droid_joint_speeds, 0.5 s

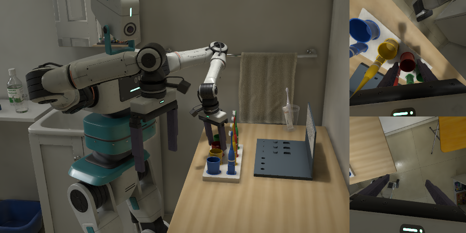R joints 126 49 -110 77 -69 104 -154, 498 -353 344, 0 0 -100, 0 -100 0, 128. L joints 101 70 -122 140 -111 83 147, 296 312 70, 5 20 -98, -96 28 0, 66. Torso joints 378. Base. Camera 1112 -1115 816, -55 76 -35, 82 58 -4

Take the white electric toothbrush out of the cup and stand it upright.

[0.00, 0.00, 0.00, 0.00, 0.00, 0.00, 0.00, 0.00, 0.45, 0.08, 0.41, 0.01, 0.70, 0.44, -0.20, 0.49, 0.002, 0.000, 0.000, 0.000]
